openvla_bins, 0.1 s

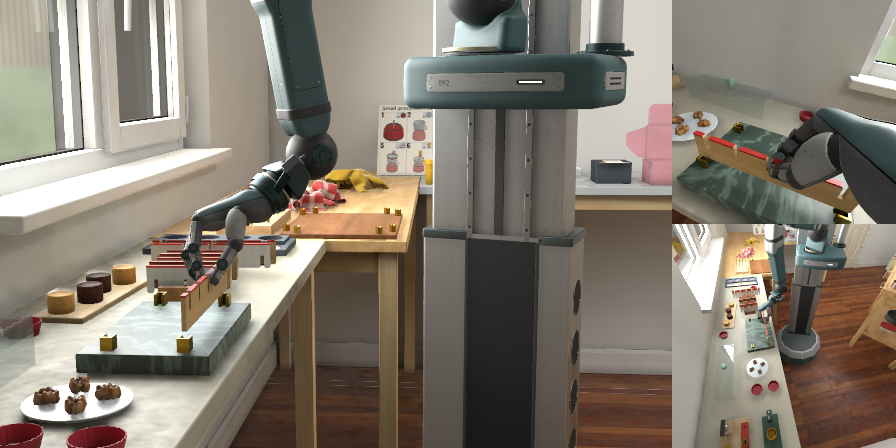R -175 70 1227, -13 91 -39, -99 -9 12, 1, tips 15 39 124, 20 55 125, 4 56 125. Base. Camera 356, -1 -99 -16

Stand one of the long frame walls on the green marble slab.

128 129 128 128 128 128 1 128 128 128 128 128 128 128 128 128 128 128 128
